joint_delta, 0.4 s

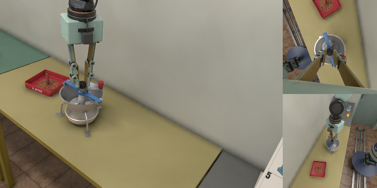R joints -14 37 122 1 21 127, 653 159 188, 0 1 -100, 92 -40 0, 27. Torso joints 166. Camera 71 -470 714, 71 44 -55, 59 -80 12

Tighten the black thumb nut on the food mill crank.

R499502496494506869473
